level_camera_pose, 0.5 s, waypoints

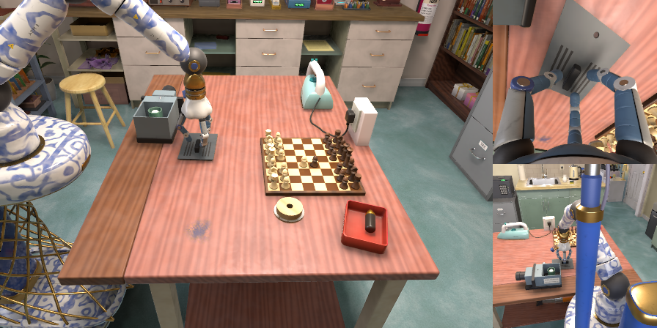R -140 590 902, -1 100 0, 100 1 -3, 44, tips 0 -30 147, 26 15 147, -26 15 147. Base. Camera 637, 1 61 79, 100 -2 0
R465647475499600500600501497044t500500500i500500500m500500500 B500500500

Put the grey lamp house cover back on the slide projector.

R465652476499600500600501498015t500516500i487493500m514492500
